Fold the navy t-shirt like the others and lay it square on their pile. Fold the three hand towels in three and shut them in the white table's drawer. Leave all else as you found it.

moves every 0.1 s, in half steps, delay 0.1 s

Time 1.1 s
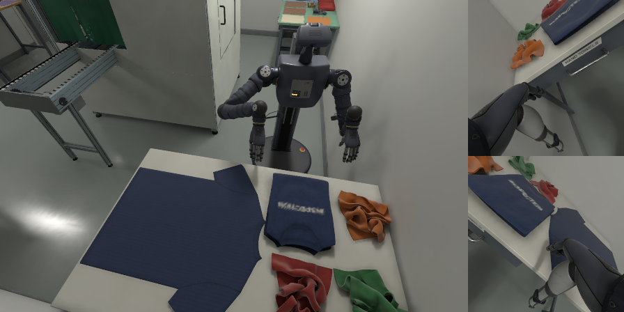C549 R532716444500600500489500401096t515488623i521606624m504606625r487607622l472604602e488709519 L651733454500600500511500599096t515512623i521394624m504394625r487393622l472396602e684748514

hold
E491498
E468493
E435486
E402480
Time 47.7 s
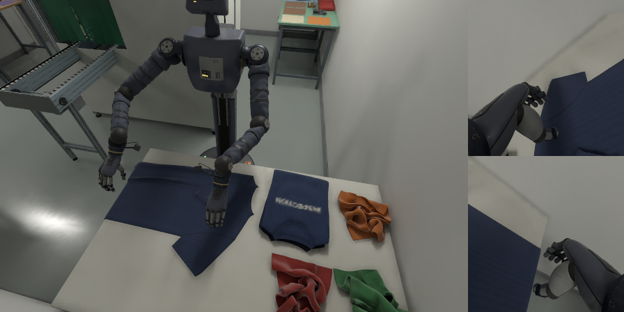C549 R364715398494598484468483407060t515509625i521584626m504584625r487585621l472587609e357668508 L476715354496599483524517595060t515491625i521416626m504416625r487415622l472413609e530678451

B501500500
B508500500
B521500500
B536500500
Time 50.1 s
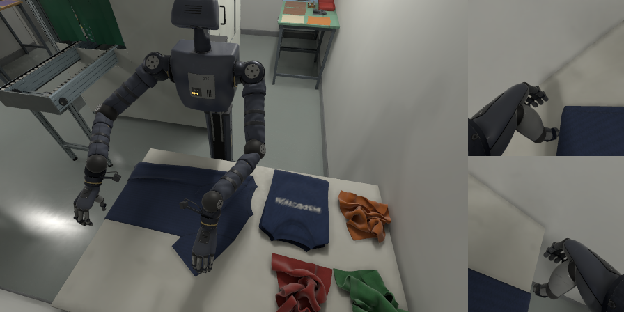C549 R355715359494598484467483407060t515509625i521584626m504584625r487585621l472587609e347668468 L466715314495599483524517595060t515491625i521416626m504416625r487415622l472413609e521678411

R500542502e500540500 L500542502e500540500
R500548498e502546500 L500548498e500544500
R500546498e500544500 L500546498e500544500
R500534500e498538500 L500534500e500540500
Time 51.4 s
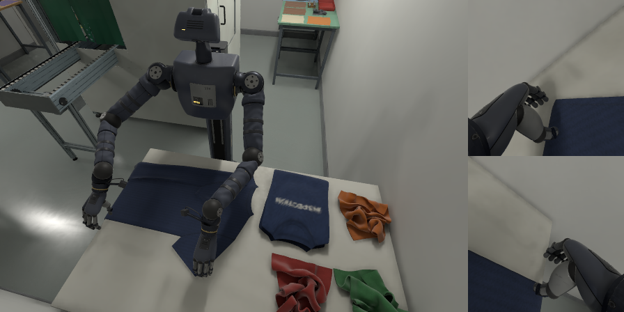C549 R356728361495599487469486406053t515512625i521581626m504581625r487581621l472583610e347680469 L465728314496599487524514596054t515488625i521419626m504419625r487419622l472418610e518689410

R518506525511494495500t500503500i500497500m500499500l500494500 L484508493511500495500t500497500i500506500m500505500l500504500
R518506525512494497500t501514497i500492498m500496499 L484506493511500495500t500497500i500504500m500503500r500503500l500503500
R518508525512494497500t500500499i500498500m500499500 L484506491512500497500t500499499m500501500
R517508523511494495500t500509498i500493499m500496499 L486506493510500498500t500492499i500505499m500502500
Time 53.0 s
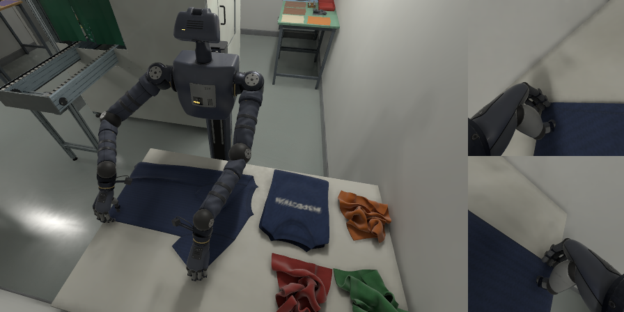C549 R363734369500600500475500403030t515524625i521569625m504569625r487570621l472572610e346680471 L459734312500600499525501597030t515476624i521432625m504431625r488430622l472428609e505678406

L500506500502500500500i500499500
hold
Li500499501
Rt500505499i500496500m500497500r500496500l500496500 Lt500497501i500502501m500504501r500504500l500504500
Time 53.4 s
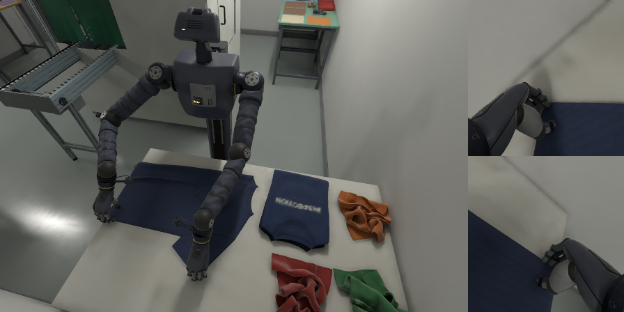C549 R363734369500600500475500403029t515525625i521569625m504569625r487570621l472572610e347681471 L459734312500600500525500597030t515476624i521432625m504431625r488430622l472428609e504677406

Rt500506500m500496500l500495500 Lt500496500i500504500m500504500r500505500l500505500
Ri500495500m500496500r500495500l500494500 L500506500t500495500i500506500m500505500r500505500l500505500
Rt500504500i500495500m500496500r500495500l500494500 Lt500494500i500506500m500506500r500505500l500506500
Rt500504500i500495500m500496500r500495500l500494500 Li500505500r500505500l500506500
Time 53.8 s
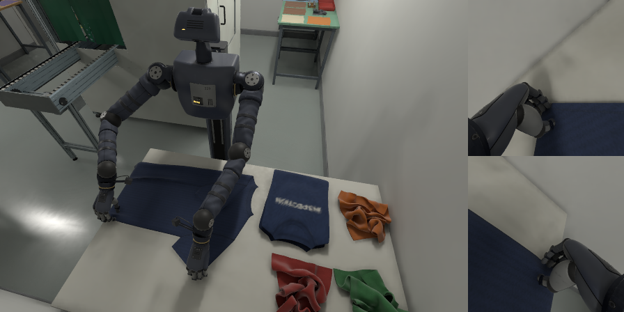C549 R363734369500600500475500403020t515529625i521565625m504565625r487565621l472566610e347681471 L459734312500600500525500597022t515473624i521436625m504435625r488435622l472433610e504677406

Rt500505500i500495500m500496500r500495500l501494500 Lt500495500i500506500m500505500r500505500l500506500
Rt500505500i500495500m500496500r500495500l501494500 Lt500494500i500505500m500506500r500505500l500506500
Rt500505500i500495500m500496500r500495500l500494500 Lt500494500i500506500m500506500r500505500l500506500
Rt500506500i500495500m500496500r500495500l500494499 Lt500494500i500506500m500506500r500505500l501506500
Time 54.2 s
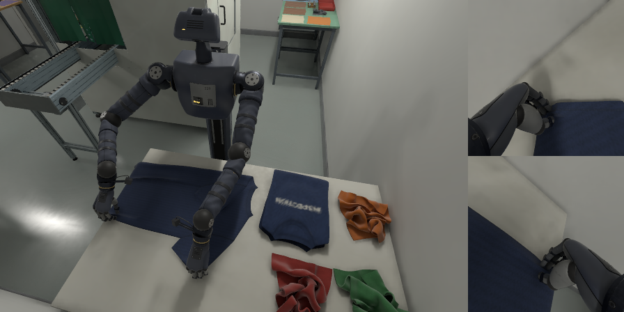C549 R363734369500600500475500403010t515534625i521558626m504560625r487559622l473558610e347681471 L459734312500600500525500597010t515467625i521443626m504442626r487442622l472441610e504677406

Rt500506500i500495500m500496500r500495500l500494499 Lt500493500i500506500m500500499r500506500l501506500
Rt500506500i500494500m500496501r500495500l500494500 Lt500493499i500506499r500506500l500506500
Rt500507499i500494499m500495500r500495500 Lt500492499i500506498m500498500r500506500l500505499
Rt500508499i500493498m500494500r500495500 Lt500492499r500505500
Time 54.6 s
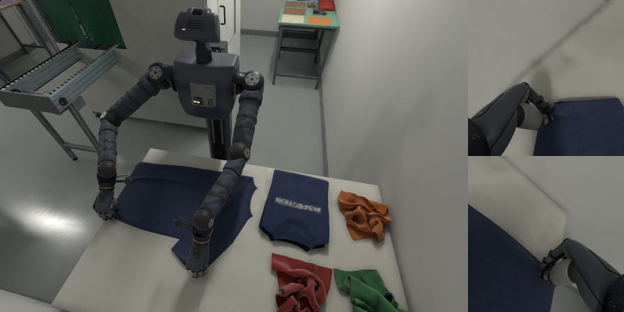C549 R363734369500600500475500403001t515538625i521554626m504555626r487552622l472551609e347681471 L459734312500600500525500597001t515462625i521448626m504444625r487449622l472449610e504677406

Rt500504499m500493499r500495500 Lt501488496i500506498m500502499
Ri500497499m500493499 Lt503477490i499513495m500506497
Rt501512496i499494498m500496498 Lt505467483i498520491m501509496
Rt503525490i499487495m501494496 Lt505466482i497521490
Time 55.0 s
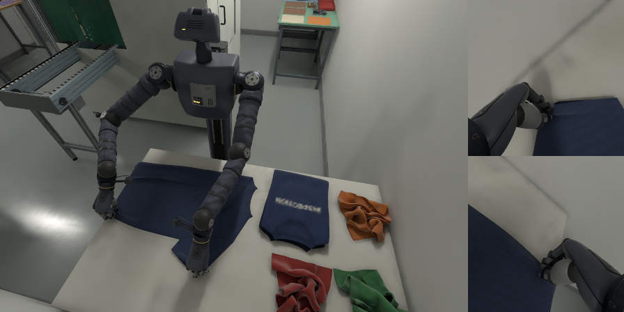C549 R363734369500600500475500403000t514537626i521552626m504551627r487547622l472549609e347681471 L459734312500600500525500597000t514458624i522449626m504448623r487453622l472451609e504677406

Rt504537483i498481492m501491494
Rt505539481i497480491m501489494
hold
Ri497479490
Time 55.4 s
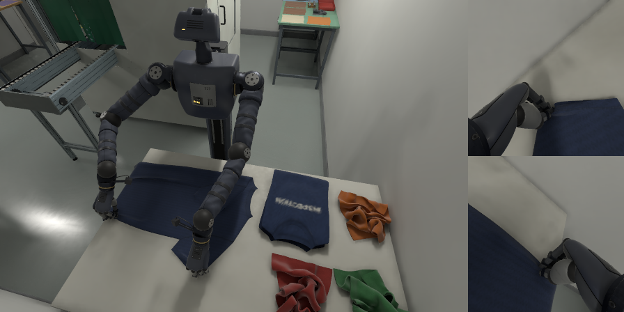C549 R363734369500600500475500403000t515541625i522552626m503551625r487547622l472549609e346681471 L459734312500600500525500597000t512456623i521449626m505449623r487453622l472451609e504677406

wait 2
R497502495 L499502496
R495498489 L498498492
R495494487 L498496490
R497492486 L498494490
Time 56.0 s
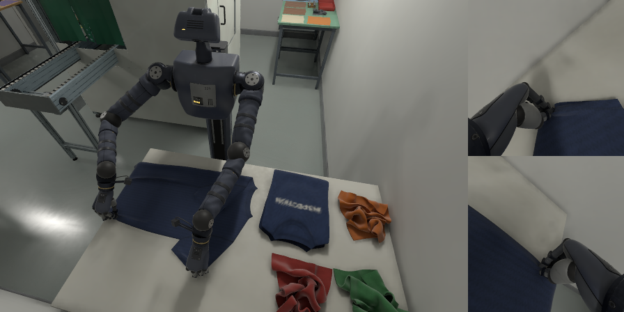C549 R362734368500600500475500403000t515541625i522553626m503550625r487547622l472549609e347680470 L459733311500600500525500597000t513456623i521449626m505449623r487453622l472451609e503675405

R499490486 L498490490
R497490488 L498490490
R498494492 L498494492
hold
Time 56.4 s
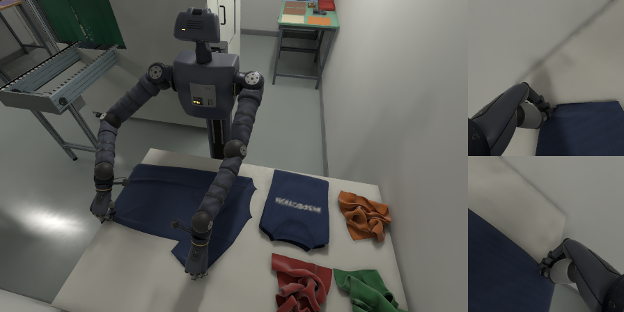C549 R362732366500600500475500403000t515542625i522553626m503550625r487547622l472549609e348680468 L459732309500600500525500597000t512455623i521449626m505449623r487453622l472451609e499670404

L500498500
hold
hold
hold
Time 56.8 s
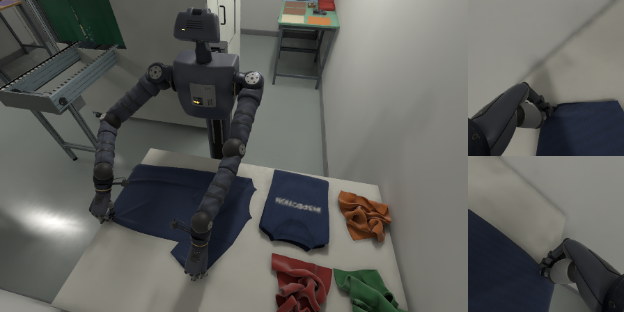C549 R362732365500600500475500403000t515542625i522553626m503550625r487547622l472549609e348680467 L459732309500600500525500597000t513453623i522449626m505448624r487453622l472451609e498669404

hold
hold
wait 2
R500496502498500500500 L502488508498500500500
R501492504496500501500 L504476520494500501500e566564510
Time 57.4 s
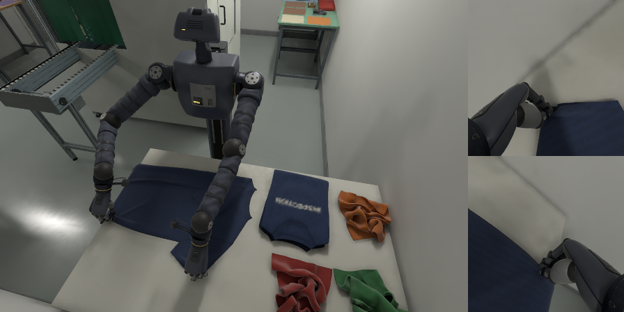C549 R362732365500600500475500403000t515542625i522553626m503550625r487547622l472549609e348680467 L459731309500600500525500597000t513453623i522449626m505448624r487453622l472451609e498669404

R502490508494500501500 L509472529494500501500m500506497e573562512
R504488509494500501500 L508468537492500502500
R502488510494500501500 L507462541492500502500
R500488510492500502500 L508460545493500504500
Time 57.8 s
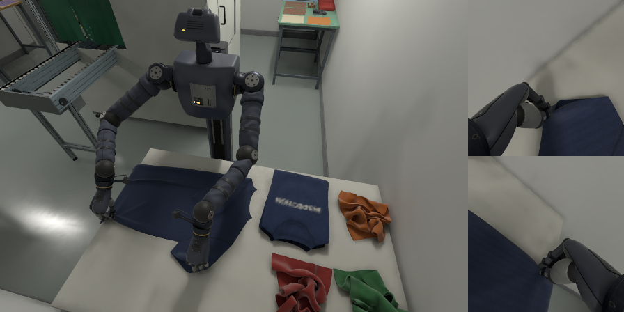C549 R362729366499600496475496403000t515542625i522553626m503550625r487547622l472549609e346680470 L460725315499600494525506597000t512453622i522449626m504447624r487453622l472451609e512681406

R503490512492500502500 L510460545493500504500
R505490513492500502500 L511460547492500502500t507473485
R505488513494500501500 L511460547492500502500
R503490514494500501500 L511460547492500502500
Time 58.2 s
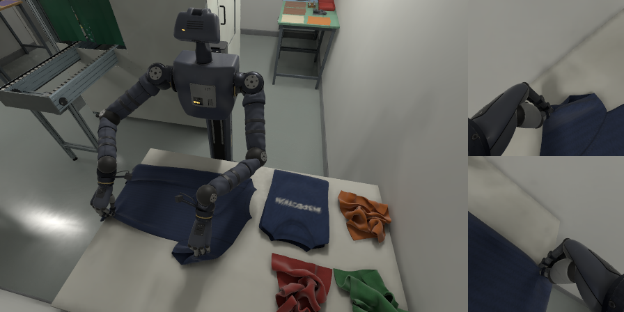C549 R363727369498599490475490404000t515542625i522553626m503550625r487547622l472549609e345680474 L462716325497599488524513596000t512453622i522449626m504447624r487453622l472451609e523689410

R503490514492500502500 L511460549492500502500
R501490514491500504500 L512458551490500502500
R504488516490500502500e489492523 L512456553490500502500
R504488518488500503500 L511452557491500504500
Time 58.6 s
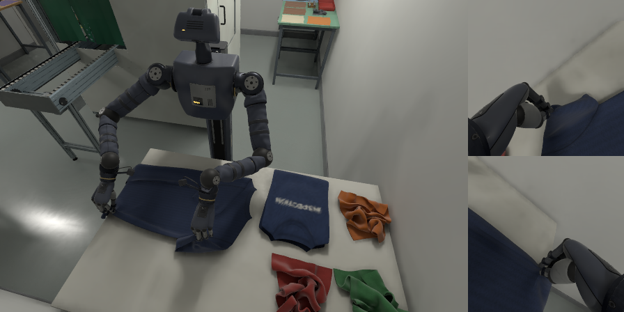C549 R363725371496599485475485404000t515542625i522554627m503550625r487547622l472549609e343680478 L464708334496598482524519595000t512452622i522449626m504447624r487453622l472451609e531694414

R502490520488500503500 L511450559489500505500
R505490521488500503500 L512456561488500503500
R502490520488500503500 L512460561490500502500
R504494520488500503500 L513470559490500502500e530508516
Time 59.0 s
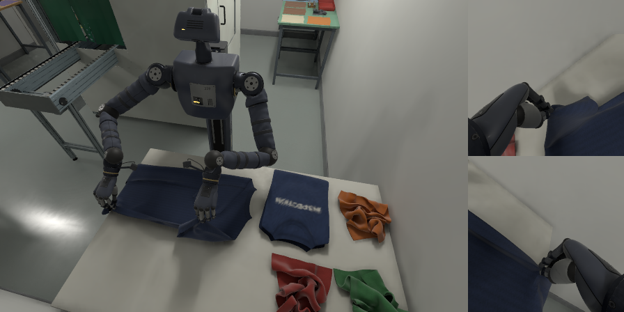C549 R364722375494597476476475406000t515542625i522554627m503550625r487547622l472549609e341679484 L467697348493596472523529593000t512452622i522449626m504447624r487453622l472451609e537696418

R504496520488500503500 L513482559490500502500
R505498521489500505500 L511496559488500503500
R503502522489500505500 L510508561486500503500
R504504520486500503500 L512522561486500503500
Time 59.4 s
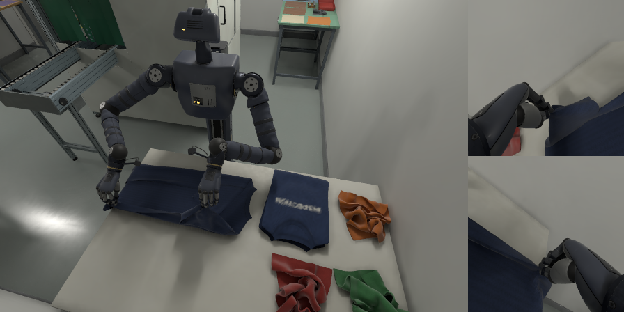C549 R365722379491594468477466409000t515542625i522554627m503550625r487547622l472549609e339679490 L469694360491593464523537590000t512452622i522449626m504447624r487453622l472451609e543699423

R504504520486500503500 L511530559486500503500
R502506520486500503500 L513538559488500503500
R504508520486498503500 L512542561488500503500
R504508520486500503500 L511544559486500503500e543518564
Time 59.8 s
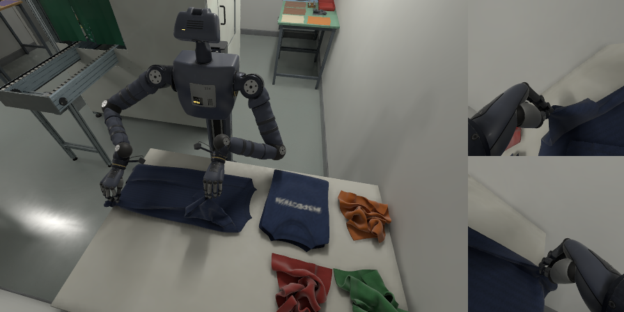C549 R365723383489590458477457413000t515543625i522554627m503550625r487547622l472549609e339681496 L472701373489589455522546586000t512452622i522449626m504446624r487453622l472451609e551706435

R504508518486500503500 L511542557486502503500e541514564
R504508518486500503500 L513542557486500503500e537512565
R504510518487500505500 L513544557488500503500t507476486e533510566
R502510516487500505500 L510544555488500503500
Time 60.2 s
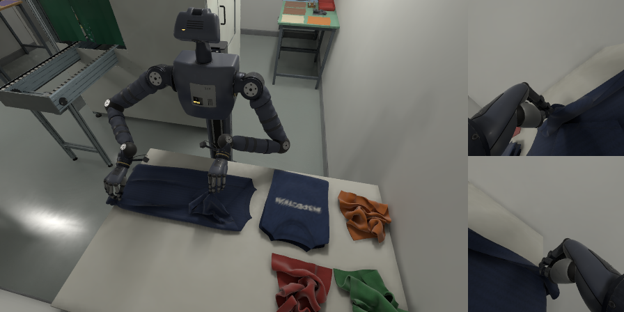C549 R366724387487585449479448417000t515543625i522554627m503550625r487547622l472549609e340683502 L474710385487583446520555581000t512449621i522450626m504445625r487453622l472451609e559709449

R504510516486500503500e507512523 L510544553488500503500
R504510516486500503500e509514523 L512546553488500503500t508479488i498516492
R504512516484500504500e514518524 L512550551490500502500
R503514514484500504500 L512552551490500502500
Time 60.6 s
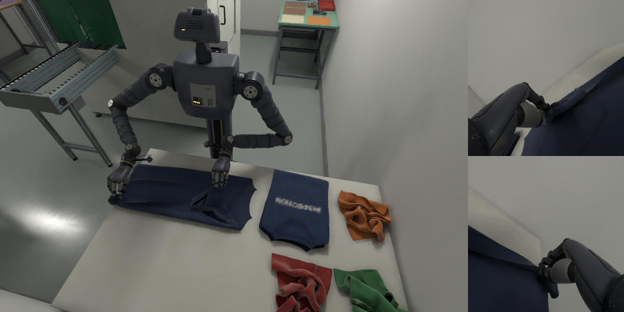C549 R367726390485579441481439423000t515543625i522554627m503551625r487547622l472549609e342686507 L477719396485578440520562576000t511447620i521453624m504443625r487453622l472451609e566710463

R503514514486500503500 L511548547490500502500
L507532531492500502500
hold
L500502500
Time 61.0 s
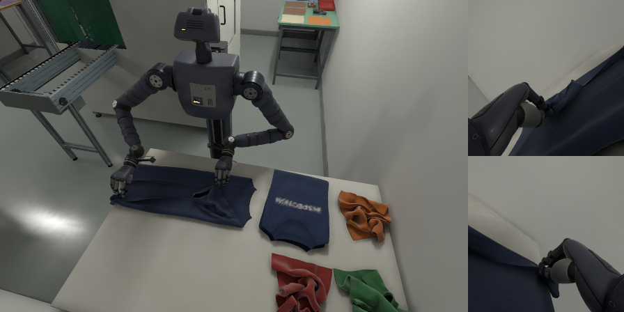C549 R367728392484574435482433428000t515543625i522554627m503551626r487547622l472549609e345690511 L478727404484574435518567572000t511447620i521453624m504443625r487453622l472451609e570709474

R500502500
hold
hold
hold
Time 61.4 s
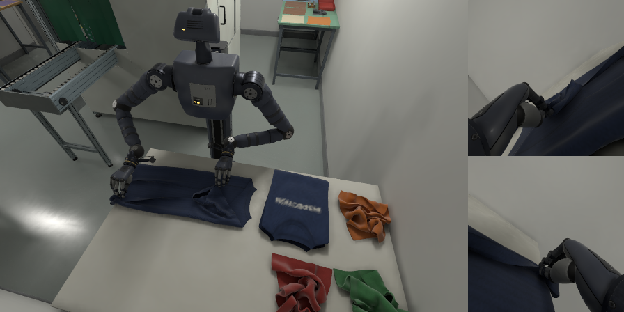C549 R367728392484574435482433428000t515543625i522554627m503551626r487547622l472549609e345690511 L478727404484574435519567572000t511447620i521453624m504443625r487453622l472451609e570709474

hold
hold
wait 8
R500500502 L502500508
R501500506 L504500516
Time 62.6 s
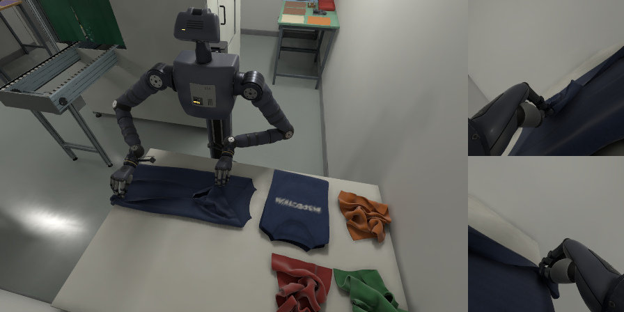C549 R367728392484575435482433428000t515543625i522554627m503551626r487547622l472549609e345690511 L478727403484574435518567572000t511447620i521453624m504443625r487453622l472451609e570709474

R502498508 L507500521
R502498508 L506500519
L503500512
hold
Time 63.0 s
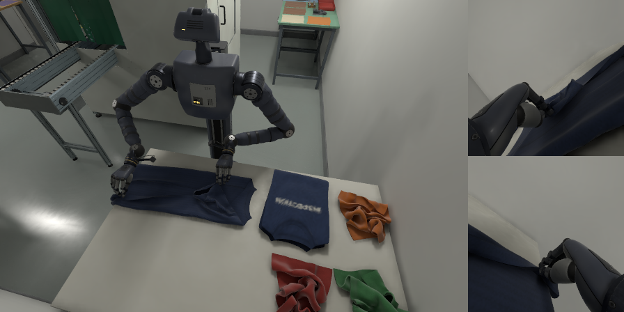C549 R367728393484574435482433428000t515543625i522554627m503551626r487547622l472549609e344689512 L479727407484574435519567572000t511447620i521453624m504443625r487453622l472451609e571708476

hold
hold
hold
Rt503529486i497481492m502494496r500503500l500502500 Lt507484491i499512494m501508496r500498500l499498501
Rt501509495i498495497m501504499r500507500l499509501 Lt506503500i500498500m500500499r500493500l498490502
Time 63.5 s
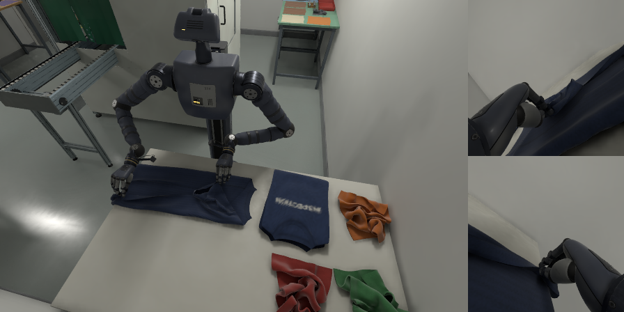C549 R367728393484575435482433428000t515543625i522554627m503551626r487547622l472549609e344689512 L479727408484574435519567572000t510447620i521453624m504443625r487453622l472451609e571708477

Rt499488500i498511500m501514500r500516501l499516501 Lt505522504i501483501m500492500r499483500l499480501
Rt498481500i497512499m500517501r500517500l500517500 Lt504527505i501477502m500489500r500481500
Rt500478500i498516498m501515500l501510499 Lt505532506i501474503m500492500l501491499
Rt500489500i499508499m500507500r500509499l501506499 Lt502515502i501489500m500496500r501492500l502494499
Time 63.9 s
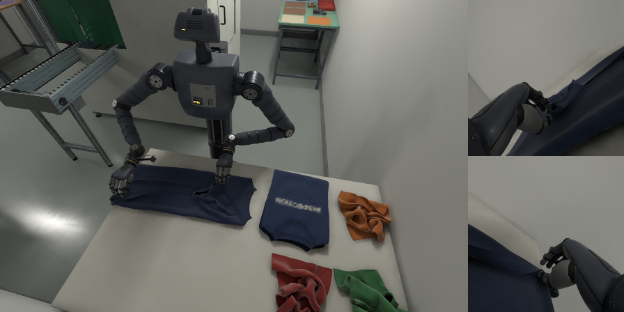C549 R367728393484575435482433428019t515530624i522564626m504566626r487564622l472566610e344689512 L479727408484574435518567572018t513468624i520436625m504433626r487435622l471432610e571708477

Rt500497500r500505500l501504499 Lt502504500i501497500r500497500
Rm500499500 Li500501500
Rt500501500i500499500m500499500l500502500
Lt500499500
hold
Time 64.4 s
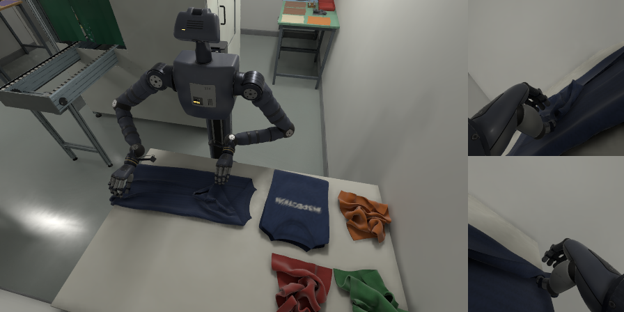C549 R367728393484575435482433428030t515524624i521569625m504569625r487570622l472572609e344689512 L479727408484574435519567572030t515476624i521431625m504431625r487430622l473428609e571708477

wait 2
R503500512 L503498514
R507498523 L508496527
R509494529 L509494531e513490511
R506494527 L509494529
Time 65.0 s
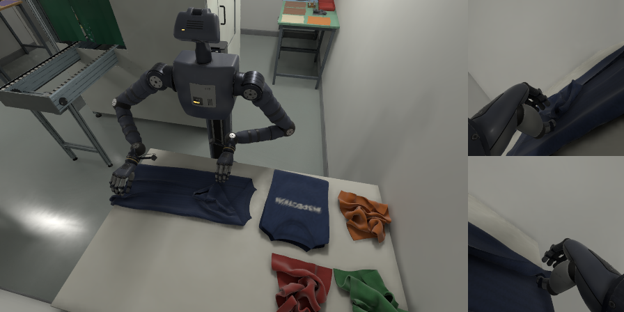C549 R368728396484575435482433428030t515524624i521569625m504569625r487570622l472572609e344688514 L480727411484574435519567572030t515476624i521431625m504431625r487430622l473428609e572707478

R506494525 L505494521
R506492525502498500500 L505492515502502500500
R504486526510492500500 L509486510507512496500
R499480523520486499500 L515480505511522493500
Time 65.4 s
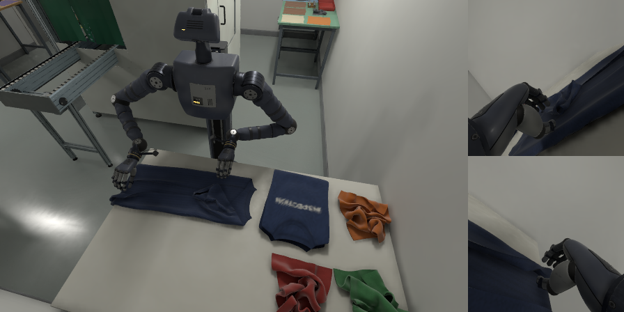C549 R370726402485575436482434427030t515524624i521569625m504569625r487570622l472572609e343685518 L482725415483575436520566572030t515476624i521431625m504431625r487430622l473428609e574705480

R495472524524482499500 L524474499513526493500
R493466522524482499500 L524480497509520496500
R495476515516488498500 L512488497
hold
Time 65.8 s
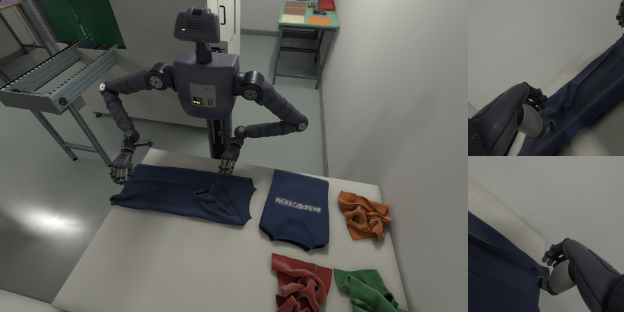C549 R369720407492585448491447415030t515524624i521569625m504569625r487570622l472572609e334668517 L486721416477580445534560573030t515476624i521431625m504431625r487430622l473428609e585694473

R498500502
R498500500
hold
R502498498502502500500t500496500i500505500m500505500r500505500l500505500 L499500494502500500500t500504500i500496500m500496500r500496500l500496500
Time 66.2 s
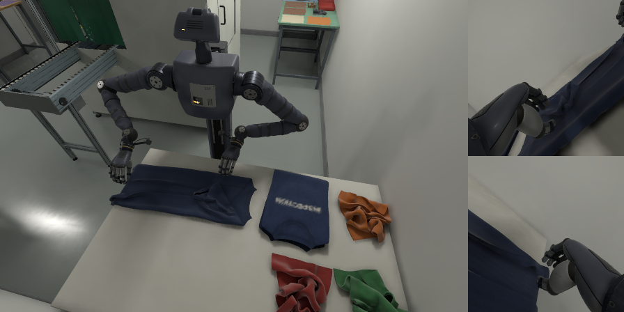C549 R369720407493586449492448415030t515524624i521569625m504569625r487570622l472572609e333664517 L486721416477580445534560573030t515476624i521431625m504431625r487430622l473428609e586694473

R501490487508506498500t500487500i500513500m500513500r500512500l500513500 L482496459506500499500t500512500i500487500m500487500r500489500l500489500
R505484476516508496500t500486500i500514500m500514500r500512500l500513500 L466488422511500495500t500514500i500486500m500485500r500486500l500489500e460534431
R505482468521510495500r500510500 L458484403513500495500i500490500e448536413
R507484468523510495500l500503500 L456484407513500495500l500496500e445528412
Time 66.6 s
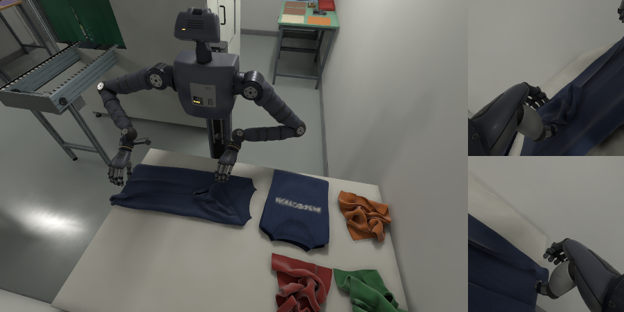C549 R369718405492588454488453412052t515514624i521580625m504581626r487580622l472584609e333666515 L482720408478583448534556575051t515486624i521420625m504420626r487420622l473418609e581698466

R508484473523508495500 L461486421514500497500t500502500l500497500
R509486475523508495500 L464486432514500497500
R509490475521510495500 L465490446514500497500
R508494473521510495500 L468492458513500495500
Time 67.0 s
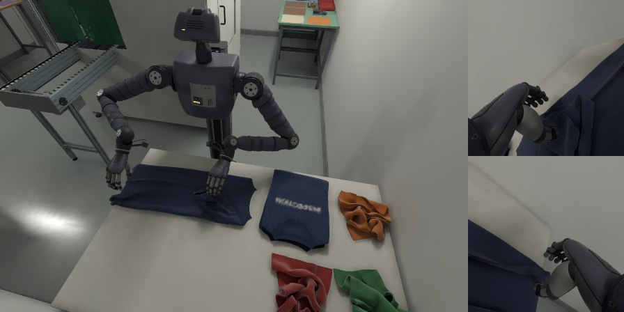C549 R371715399494596472479472406060t515509624i521584625m504584625r487585622l472587609e334671505 L473717389482589458536546581060t515491624i521416625m504415625r487416622l473413609e570702449

R508498473523506495500 L470494468521500491500
R510498473523502495500 L470496476528500488500
R510500473521500495500 L469496482532498487500
R512502473521500495500 L468496485532498487500
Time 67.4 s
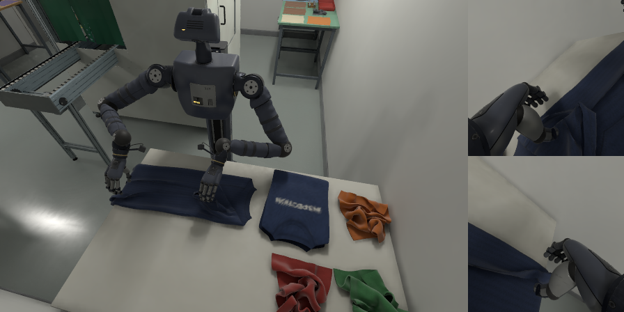C549 R373715394497599489475488404060t515509624i521584625m504584625r487585622l472587609e337676493 L466716383488596473539529587060t515491624i521416625m504415625r487416622l473413609e558703437

R512504473521500495500 L468498487532498487500e436486445
R512506473521500495500 L468498487532498487500
R511506475521500495500 L471498490532498487500
R510508479521500493500 L473498492532498487500
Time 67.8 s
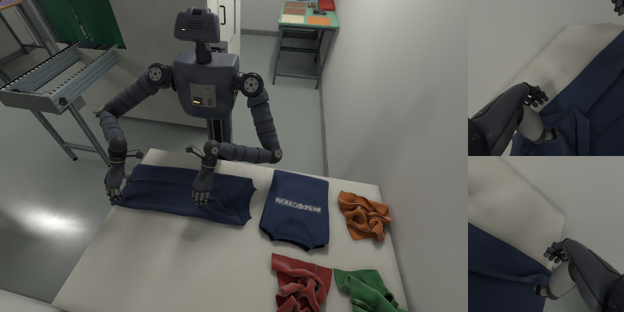C549 R376716389501600505475505403060t515509624i521584625m504584625r487585622l472587609e341679482 L460716381498600497539504592060t515491624i521416625m504415625r487416622l473413609e544701425

R507508484521500493500 L478498493532498487500
R506512490520500496500 L481502496530498487500
R503524497512500497500 L486520503519500492500
R501536506 L492540512
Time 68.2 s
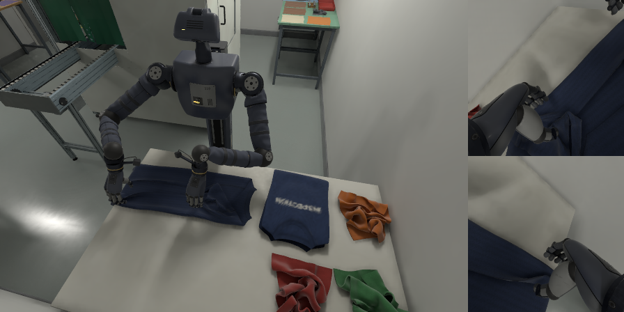C549 R377719386505598520476520405060t515509624i521584625m504584625r487585622l472587609e345680472 L456716381508598519537480591060t515491624i521416625m504415625r487416622l473413609e532698418

R504542516 L497552521
R504538520 L499550525
R506526519 L501532531
R505512521 L500514537
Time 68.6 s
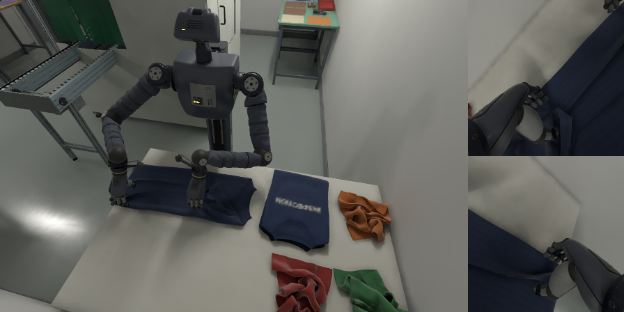C549 R378727390505598520476521405060t515509624i521584625m504584625r487585622l472587609e346682475 L455727385508598520537478590060t515491624i521416625m504415625r487416622l473413609e532701422

R505506523e489494517 L500504545
R506502525 L501502551
R508502527 L504500552
R506502527 L504502552
